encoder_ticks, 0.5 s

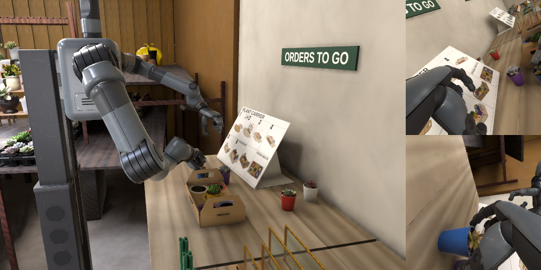R joints 20 37 -77 105 -24 -30 16, 431 61 59, 64 5 -76, 8 99 13, 44, tips 17 5 124, 27 88 125, 6 44 74, -13 40 67. L joints 33 85 -55 109 129 -25 -56, 528 249 166, 13 -27 -95, -57 76 -30, 39, tips 17 -9 116, 27 -84 117, 6 -43 74, -13 -40 67. Torso joints 803. Base. Camera 177 -1102 540, 21 94 -26, 98 -22 -1
2280,2464,1173,3240,1773,1710,2230,44,17,5,124,27,88,125,6,44,74,-13,40,67,2427,3013,1426,3291,3519,1765,1409,39,17,-9,116,27,-84,117,6,-43,74,-13,-40,67,803,0,0,2048

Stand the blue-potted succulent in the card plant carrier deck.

2280,2464,1173,3238,1773,1710,2230,34,17,13,124,26,79,125,6,43,75,-13,40,66,2427,3012,1426,3290,3519,1764,1410,38,17,-8,116,27,-84,117,6,-43,75,-13,-41,66,803,0,0,2048
